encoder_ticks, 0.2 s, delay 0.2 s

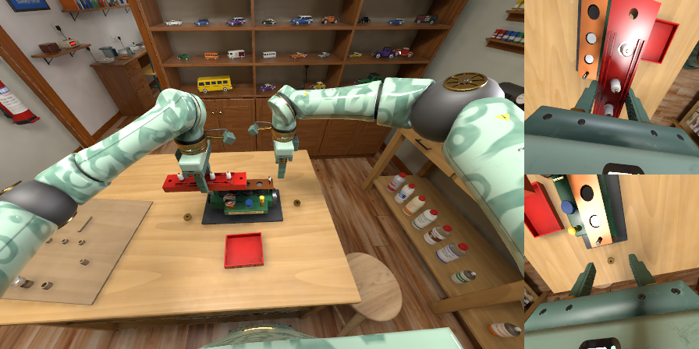R joints 104 15 -113 72 -100 88 -62, 545 -92 190, 0 0 -100, 100 -2 0, 60. L joints 73 28 -62 98 127 -141 26, 474 133 217, 0 0 -100, -100 3 0, 48. Torso joints 392. Base. Camera 129 -5 590, 69 -5 -72, -7 -100 0
3233,2220,761,2870,912,3046,1348,60,2876,2364,1347,3168,3491,445,2341,48,392,0,0,2048

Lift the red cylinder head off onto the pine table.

3210,2051,782,2742,921,3070,1386,60,2755,2500,1406,3309,3456,462,2305,37,394,0,0,2048
